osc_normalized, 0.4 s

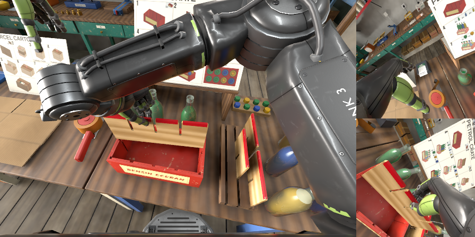R 361 96 263, -3 -39 -92, 100 -1 -3, 0, tips 15 39 125, 23 55 125, 5 53 125, -10 43 56, -22 42 51. L 522 345 416, -1 0 -100, -100 -1 1, 96, tips 15 12 123, 21 -106 124, 4 -106 125, -13 -107 122, -28 -104 102. Base. Head 0 52. Camera 99 4 600, 62 0 -79, 0 -100 0

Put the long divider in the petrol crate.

[0.000, 0.001, -0.036, 0.000, 0.000, 0.000, 1.00, 0.000, 0.000, 0.000, 0.000, 0.000, 0.000, 0.000, 0.000, 0.000, 0.000, 0.000, 0.000, 0.000, 0.000, 0.000, 0.000, 0.000, 0.000, 0.000, 0.000, 0.000, -1.00, 0.000, 0.000, 0.000, 0.000, 0.000, 0.000, 0.000, 0.000, 0.000, 0.000, 0.000, 0.000, 0.000, 0.000, 0.000, 0.000, 0.000, 0.000, 0.000, 0.000]
